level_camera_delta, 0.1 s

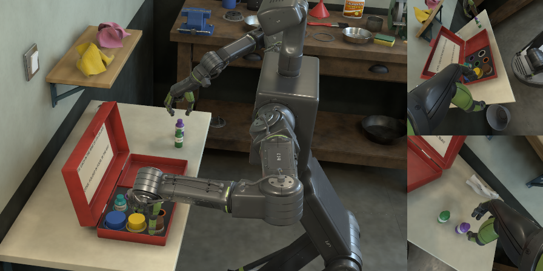R -37 1024 1781, 0 100 1, -100 0 0, 38, tips 15 21 124, 24 74 125, 6 74 125, -10 40 66, -22 39 59. L -91 961 1109, -1 100 0, 18 0 -98, 63, tips 15 -8 125, 24 -85 126, 7 -86 126, -10 -40 66, -22 -39 60. Base. Camera 1965, 3 53 85, 100 -5 0

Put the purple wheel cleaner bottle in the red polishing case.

R500511499500500500501t500498500i500500500m501500500r500500501l500500501 L500500500500500500501t500500500m500500500r500500500l500500500 B500500500
